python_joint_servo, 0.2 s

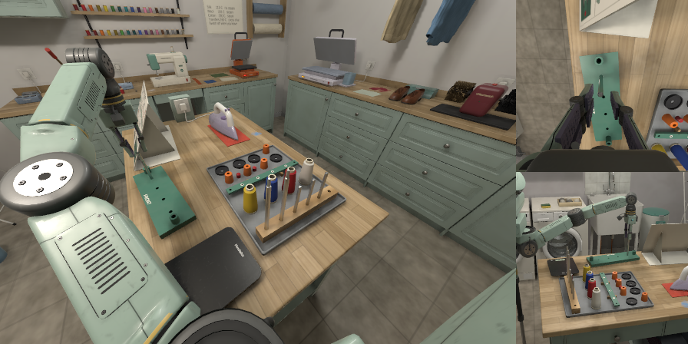R joints -34 110 83 41 82 110 161, 862 142 1043, 0 0 -100, 17 -99 0, 28. Torso joints 618. Base. Head -24 40. Camera 234 -34 1357, 70 -31 -64, -40 -91 0
arm.servo_j([-0.600, 1.918, 1.445, 0.712, 1.427, 1.914, 2.809])
arm.gripper.move(0.028)
torso.move(0.618)
base.move(0.000, 0.000, 0.000)
head.move(-0.416, 0.697)

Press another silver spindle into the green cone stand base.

arm.servo_j([-0.621, 1.986, 1.405, 0.757, 1.385, 1.980, 2.775])
head.move(-0.414, 0.696)
